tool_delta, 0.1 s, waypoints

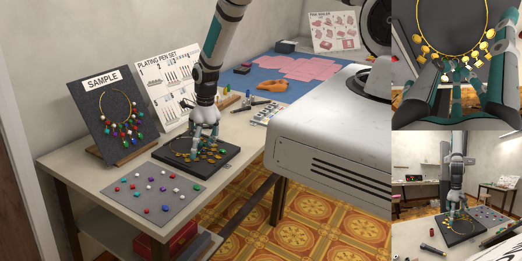R 32 572 980, 0 100 0, 100 0 -6, 11, tips 0 -12 147, 103 -34 138, 8 11 147, -8 11 147, -104 -34 136. Base. Camera 1371, 0 47 88, 100 0 0

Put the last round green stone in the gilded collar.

R521507507500500513489t500503498i504499497m498497498r502497498l500500500 B500499500
